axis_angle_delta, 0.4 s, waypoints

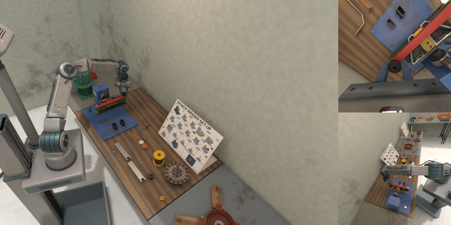R 493 409 1027, 0 0 -100, -93 37 0, 33. Base. Camera 311 -853 2033, 30 67 -68, 94 -33 9

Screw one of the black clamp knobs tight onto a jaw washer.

position: 0.0 -0.1 -0.2; rotation: 0.00 0.00 -1.00 43.0; gripper: 0.0
base: 0.0 0.0 0.0
